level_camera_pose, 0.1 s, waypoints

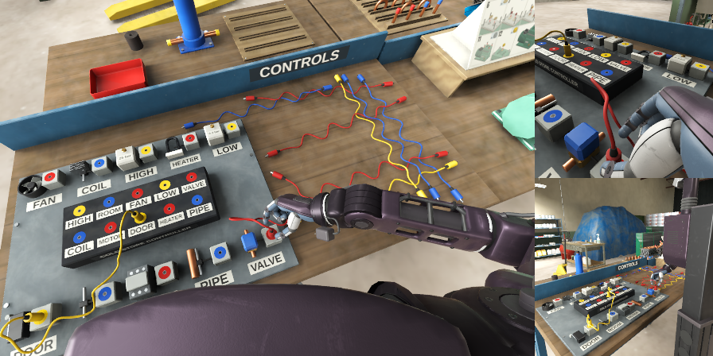R 11 525 154, -48 79 -38, -63 -1 77, 17, tips 13 19 104, 13 60 105, 5 36 59, -8 33 53, -18 34 47. Base. Head 0 62. Camera 605, 0 88 47, 100 0 0
R503631289452579462437499577017t500500500i500500500m500500500r500500500l500500500 B500500500 E500500

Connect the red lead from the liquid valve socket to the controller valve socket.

R504630289452579462437499578016i500499500m500500503r500500501l501499502 B500499500 E501500
